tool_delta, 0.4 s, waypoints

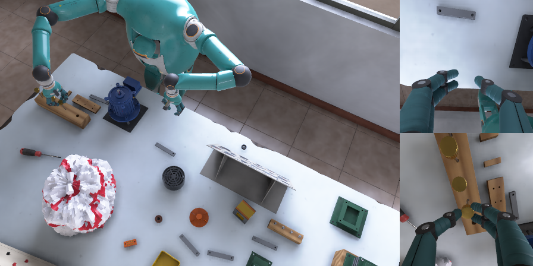R -662 1394 888, -1 100 1, 64 0 77, 15, tips 0 -16 145, 12 16 147, -12 16 146. L -83 1377 845, -1 100 0, -88 -1 47, 29, tips 0 24 145, 12 -23 146, -12 -23 146. Base. Camera 1529, 3 89 46, 100 -4 0

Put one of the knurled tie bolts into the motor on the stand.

R501500467499499501485t500512496i500489497m500491497 L500500500500498500501t500500500i500500500m500500500 B500500500
